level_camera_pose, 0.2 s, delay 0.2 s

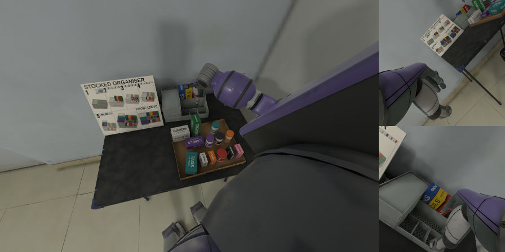R 34 474 528, 0 100 2, -19 -2 98, 46, tips 15 5 124, 15 89 125, 6 43 74, -10 40 66. L -467 535 -199, -18 96 20, 2 21 -98, 40, tips 15 -19 124, 24 -74 125, 6 -75 125, -10 -40 66. Base. Head -35 55. Camera 1416, 0 82 57, 100 0 0
R508619382500600502481498598046t500500500i500500500m500500500r500500500 L383634200482596520502521402040t500500500i500500500m500500500r500500500 B500500500 E500500

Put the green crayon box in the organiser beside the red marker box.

R508619357500600500478500597046m500501500
